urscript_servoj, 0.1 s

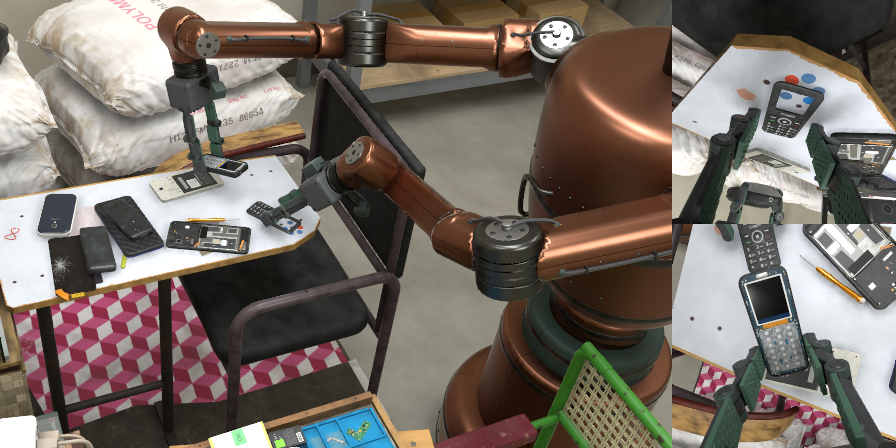R joints 73 54 -35 53 78 -107 65, 729 -466 81, -13 18 -97, 82 58 0, 46. L joints 93 11 -90 86 44 -46 60, 627 -323 29, 38 -54 -75, 82 57 0, 56. Torso joints 228. Camera 1178 868 1116, -38 -66 -65, -90 41 11
servoj([1.2720, 0.9426, -0.6184, 0.9185, 1.3700, -1.8683, 1.1313]) # right
rq_move(170) # right
servoj([1.6180, 0.1939, -1.5650, 1.5024, 0.7630, -0.8054, 1.0490]) # left
rq_move(151) # left
set_torso([0.228])

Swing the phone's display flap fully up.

servoj([1.2725, 0.9424, -0.6183, 0.9173, 1.3702, -1.8687, 1.1306]) # right
rq_move(187) # right
servoj([1.6331, 0.2214, -1.5276, 1.5453, 0.7379, -0.8181, 1.0653]) # left
